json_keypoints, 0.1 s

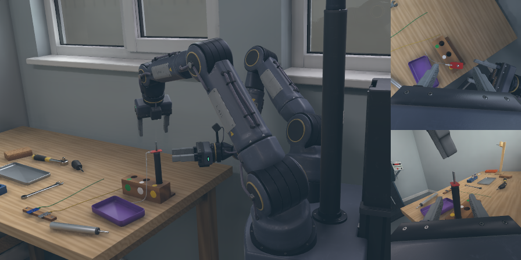R 503 -177 154, 90 44 0, 44 -90 -1, 56. L 557 -136 252, 25 -30 -92, -76 -65 1, 73. Camera -172 1149 699, 39 -87 -30, -92 -39 -6
{"right": {"points": [394.8, -229.7, 154.5, 485.9, -142.8, 154.7, 519.3, -211.1, 154.3]}, "left": {"points": [526.9, -99.5, 362.5, 521.3, -166.2, 252.5, 592.1, -105.9, 251.7]}}

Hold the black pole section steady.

{"right": {"points": [395.2, -229.4, 154.7, 486.2, -142.4, 154.8, 519.7, -210.7, 154.4]}, "left": {"points": [531.4, -109.8, 364.4, 524.5, -172.7, 252.4, 594.8, -111.9, 252.4]}}
